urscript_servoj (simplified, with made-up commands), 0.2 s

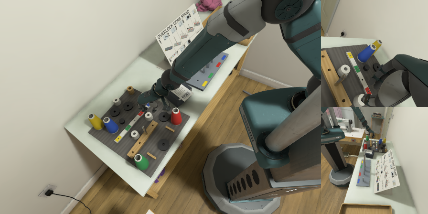R joints -76 37 107 -2 0, 191 571 976, 1 0 -100, 24 97 0, 22, tips 15 28 124, 21 65 126, 4 65 125. Torso joints 719. Base. Camera -231 465 1636, 55 7 -83, -5 -99 -11
servoj([-1.3202, 0.6467, 1.8734, -0.0285, -0.0082])
rq_move(197)
set_thumb([0.015, 0.028, 0.124])
set_index([0.021, 0.065, 0.126])
set_middle([0.004, 0.065, 0.125])
set_torso([0.719])
set_base([0.000, 0.000, 0.0000])

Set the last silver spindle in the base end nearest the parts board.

servoj([-1.3859, 0.7251, 1.7864, -0.0199, -0.0045])
rq_move(198)
set_thumb([0.016, 0.028, 0.124])
set_base([0.000, 0.000, -0.0002])
